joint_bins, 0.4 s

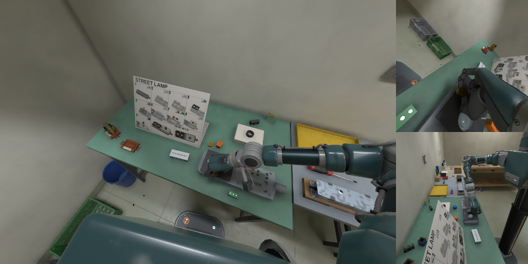R joints 82 47 -123 121 78 -24 -26, 333 -26 897, 3 2 -100, -10 99 2, 4, tips 7 33 107, 29 60 109, 6 45 69, -10 42 62, -21 41 56. Torso joints 800. Base. Camera 124 11 1511, 56 12 -82, 20 -98 0

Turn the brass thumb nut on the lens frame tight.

128 128 128 128 128 128 128 0 131 127 127 127 129 128 128 128 128 128 128 128 128 128 128 128 128 128 128
